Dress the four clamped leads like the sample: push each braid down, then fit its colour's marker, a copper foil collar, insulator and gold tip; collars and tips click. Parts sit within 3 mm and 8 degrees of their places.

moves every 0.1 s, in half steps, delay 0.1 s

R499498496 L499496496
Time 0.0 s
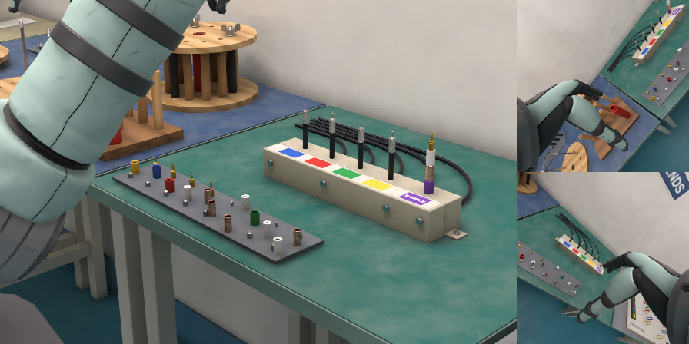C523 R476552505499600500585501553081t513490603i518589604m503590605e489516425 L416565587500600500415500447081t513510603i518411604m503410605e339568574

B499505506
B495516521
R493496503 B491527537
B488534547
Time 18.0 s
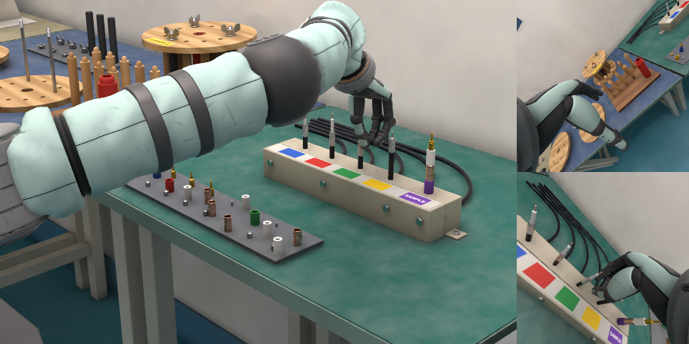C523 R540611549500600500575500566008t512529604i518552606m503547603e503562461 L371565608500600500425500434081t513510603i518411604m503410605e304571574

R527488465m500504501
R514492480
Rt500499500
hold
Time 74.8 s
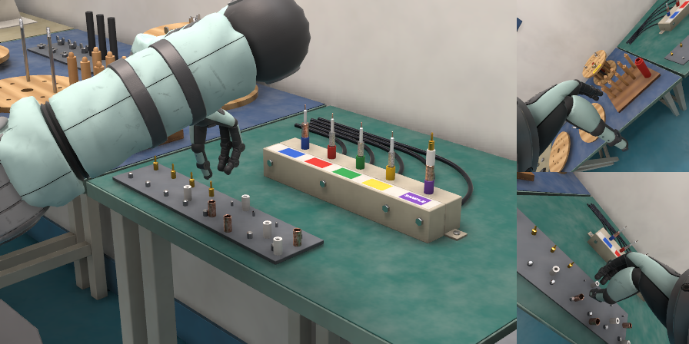C523 R482619538500600501576499565018t513524605i520554606m505554605e500550461 L371565608500600500425500434081t513510603i518411604m503410605e304571574

R492522490
hold
hold
hold
hold
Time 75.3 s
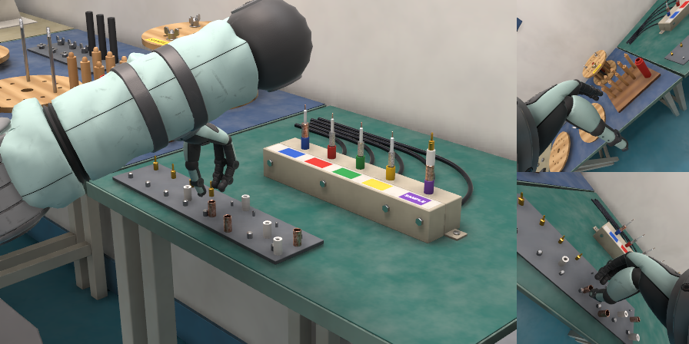C523 R480623537500600500576500565018t513524605i520554606m505554605e500553461 L371565608500600500425500434081t513510603i518411604m503410605e304571574

hold
hold
R500498498
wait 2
R501514496
R501528496
R500526498
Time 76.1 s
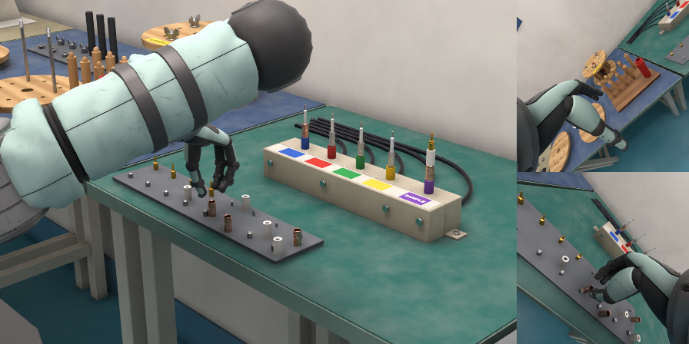C523 R480624537500600500576500565018t513524605i520554606m505554605e501554462 L371565608500600500425500434081t513510603i518411604m503410605e304571574

R498518498
R498510498
hold
hold
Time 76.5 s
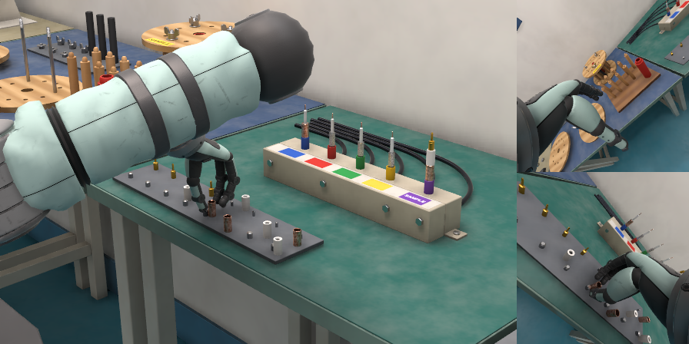C523 R480629537500600500576500565018t513524605i520554606m505554605e501556463 L371565608500600500425500434081t513510603i518411604m503410605e304571574

hold
Rt500506500i500494500m500495500
hold
Rt500506500i500493500m500494500
Rt500506500i500493500m500494500
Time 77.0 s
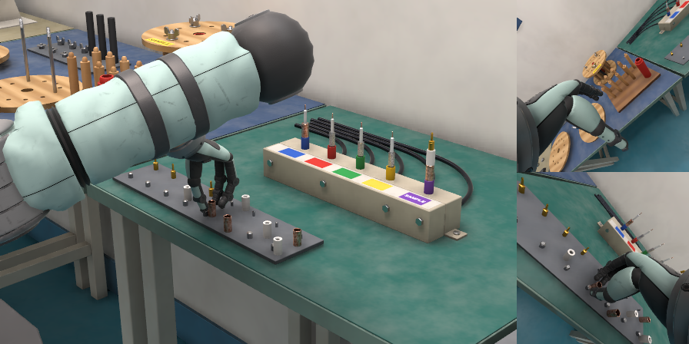C523 R480629537500600500576500565011t513528605i520550606m505551606e501556463 L371565608500600500425500434081t513510603i518411604m503410605e304571574

Ri500493500m500494500
Rt500503499i499497499m500499499
Rt501508497i499496498m500498498
Rt501509496i499498498
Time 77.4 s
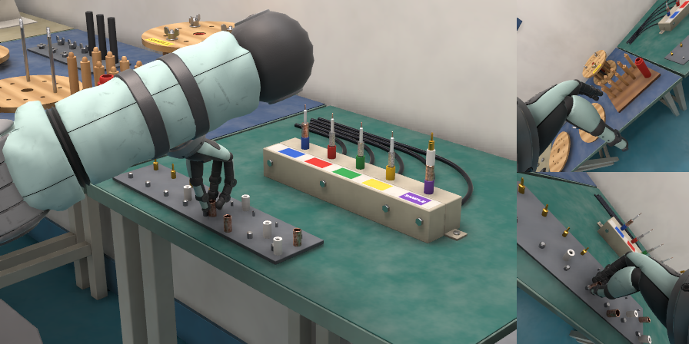C523 R481629537500600500576500565005t513529606i521545606m506547606e501556463 L371565608500600500425500434081t513510603i518411604m503410605e304571574

Ri500500499
Rt501506498i500502499
R501482496
R501458496i500500499
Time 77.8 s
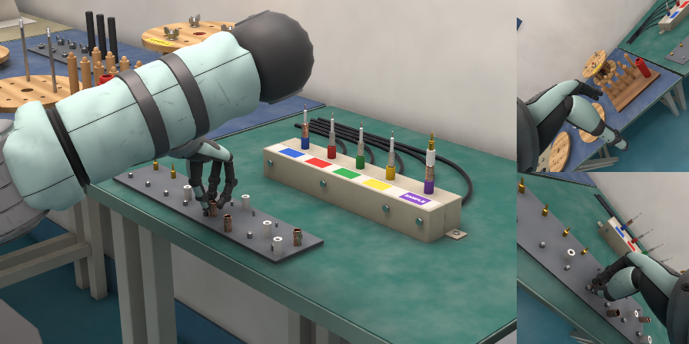C523 R481629537500600500576500565004t513530604i520544606m506549606e501556463 L371565608500600500425500434081t513510603i518411604m503410605e304571574

R507432504e499476484
R522410513e498468481
R543410521i499497499e493466482
R559420532
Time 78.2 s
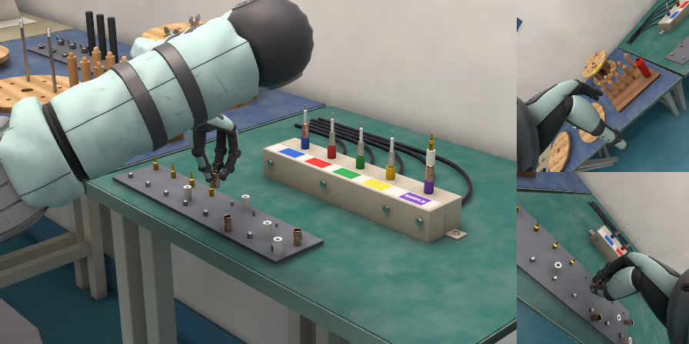C523 R483616538500600500576500565004t514531604i521547606m506549606e500550459 L371564608500600500425500434081t513510603i518411604m503410605e304571574

R571434541
R582448547m499496498
R586462550t500506498i499497498
R587474552
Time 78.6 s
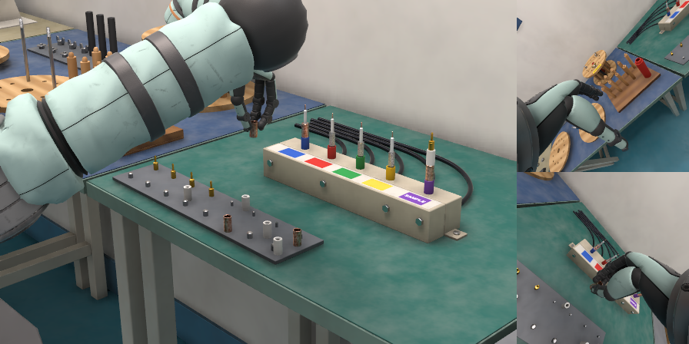C523 R499601548499600500576501565004t514531604i520546606m506549605e499547459 L371565608500600500425500434081t513510603i518411604m503410605e304571574

R589486555
R589496555
R576500548t499506498
R556504536
